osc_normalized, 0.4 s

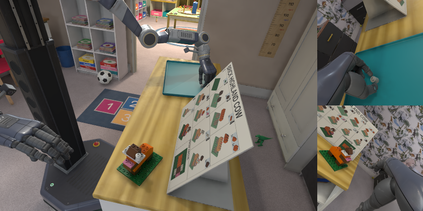R 346 -276 927, 43 8 -90, 85 30 43, 96, tips 15 -12 123, 21 106 124, 4 106 125, -13 107 122, -28 104 102. L 521 498 809, 0 0 -100, -77 64 0, 10, tips 15 -29 125, 15 -64 126, 7 -44 74, -10 -41 66, -22 -39 59. Base. Camera 700 -406 1311, -35 71 -61, 88 48 6

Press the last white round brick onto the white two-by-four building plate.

[0.000, 0.000, 0.000, 0.000, 0.000, 0.000, -1.00, 0.000, 0.000, 0.000, 0.000, 0.000, 0.000, 0.000, 0.000, 0.000, 0.000, 0.000, 0.000, 0.000, 0.000, 0.000, -0.002, 0.003, -0.025, 0.000, 0.000, 0.000, 1.00, 0.001, -0.033, 0.000, 0.007, 0.035, 0.001, 0.000, 0.000, 0.000, 0.000, 0.000, 0.000, 0.000, 0.000, 0.000, 0.000, 0.000, 0.000]
